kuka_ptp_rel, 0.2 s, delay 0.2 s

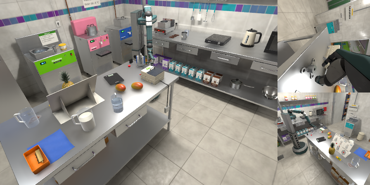R joints 64 86 72 -28 -50, 338 -605 955, -25 -53 -81, 90 -44 1, 23, tips 15 20 125, 15 73 126, 6 44 74. Torso joints 980. Base. Camera 1023 -2218 1823, -38 71 -59, 90 43 -5

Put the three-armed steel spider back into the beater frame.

PTP_REL {A1 0.01, A2 2.53, A3 -2.90, A4 0.39, A5 -0.01}
GRIP(23.4)
